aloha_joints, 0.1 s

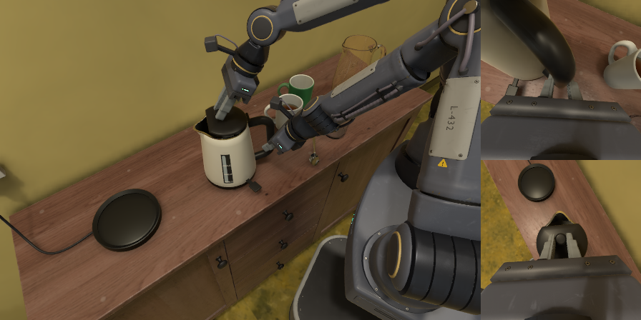R joints -52 42 -36 87 26 38 143, 554 50 1042, 38 35 -86, 68 -73 0, 22. L joints 105 -63 135 115 140 2 84, 460 -40 886, 60 -6 -80, -9 -100 1, 24. Torso joints 518. Camera 211 463 1498, 37 -52 -77, -85 -53 -5
[1.830, -1.098, 2.348, 2.010, 2.442, 0.040, 1.459, 0.22, -0.903, 0.734, -0.635, 1.516, 0.446, 0.659, 2.495, 0.20, 0.518]

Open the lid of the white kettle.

[1.808, -1.117, 2.332, 2.014, 2.451, 0.047, 1.467, 0.00, -0.933, 0.702, -0.666, 1.520, 0.420, 0.703, 2.516, 0.00, 0.519]
